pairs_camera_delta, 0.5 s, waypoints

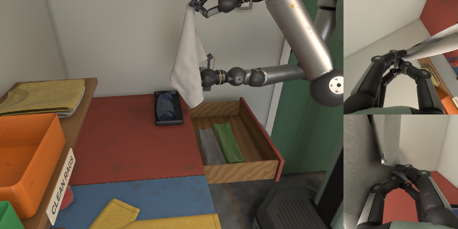R 29 -140 998, -99 6 -10, -12 -55 83, 0, tips 0 0 141, 23 -3 142, 0 13 148, -23 -3 143. L 82 -366 853, -85 2 53, 2 100 -1, 0, tips 0 -2 140, 23 4 142, 0 -16 149, -23 3 143. Base. Camera 1511, -3 -84 -54

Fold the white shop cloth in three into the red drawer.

R: position x=+0 y=+2 z=-2 rotation rx=-0.3 ry=-0.1 rz=+0.0 thumb thumb_x=+0 thumb_y=+9 thumb_z=-5 index index_x=+0 index_y=+0 index_z=+0 middle middle_x=+0 middle_y=-16 middle_z=-7 ring ring_x=+0 ring_y=+0 ring_z=+0 | L: position x=+0 y=-4 z=+0 rotation rx=-0.2 ry=-0.1 rz=+0.6 thumb thumb_x=+0 thumb_y=-8 thumb_z=-4 index index_x=+0 index_y=-1 index_z=+0 middle middle_x=+0 middle_y=+20 middle_z=-7 ring ring_x=+0 ring_y=-1 ring_z=+0 | base forward=+0 left=+0 turn_left=+0.0
